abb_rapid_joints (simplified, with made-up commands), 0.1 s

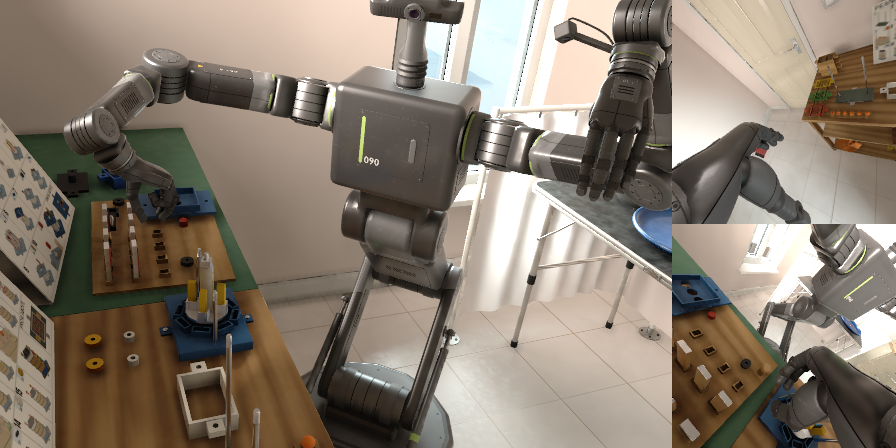R joints 111 56 -112 75 130 -110 -130, 414 -376 188, 0 1 -100, -87 50 0, 21, tips 15 29 124, 23 65 125, 6 65 126, -10 40 66, -22 39 59. L joints 111 62 -48 91 81 -115 24, 420 396 477, 0 0 -100, -100 0 0, 96, tips 15 12 123, 21 -106 124, 4 -106 125, -13 -107 122, -28 -104 102. Torso joints 275. Base. Camera 1345 381 816, -82 -32 -47, -40 91 8
T_ROB_R: MoveAbsJ [110.7,56.3,-112.5,75.2,129.6,-109.9,-129.7], v10, fine, tool0;
T_ROB_R: g_MoveTo 21.3;
T_ROB_R: Set_thumb [14.9,28.7,124.4];
T_ROB_R: Set_index [23.4,65.0,125.4];
T_ROB_R: Set_middle [6.3,64.9,125.7];
T_ROB_R: Set_ring [-9.6,40.1,66.1];
T_ROB_R: Set_little [-21.7,38.6,59.2];
T_ROB_L: MoveAbsJ [110.8,61.7,-47.8,91.2,80.5,-115.0,24.0], v10, fine, tool0;
T_ROB_L: g_MoveTo 96.0;
T_ROB_L: Set_thumb [15.0,12.0,123.1];
T_ROB_L: Set_index [21.1,-105.7,124.2];
T_ROB_L: Set_middle [4.0,-106.2,125.3];
T_ROB_L: Set_ring [-12.5,-106.9,121.5];
T_ROB_L: Set_little [-28.1,-104.4,102.2];
Set_torso [274.7];
Set_base [0.0,0.0,0.0];

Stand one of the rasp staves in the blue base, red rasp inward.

T_ROB_R: MoveAbsJ [110.0,59.5,-112.4,73.6,129.2,-108.7,-127.2], v150, fine, tool0;
T_ROB_R: g_MoveTo 21.7;
T_ROB_R: Set_thumb [14.9,28.5,124.6];
T_ROB_R: Set_index [23.4,65.4,125.5];
T_ROB_R: Set_middle [6.3,64.9,125.8];
T_ROB_R: Set_ring [-9.7,40.2,65.6];
T_ROB_R: Set_little [-21.5,38.6,59.1];
Set_base [0.1,0.0,0.0];
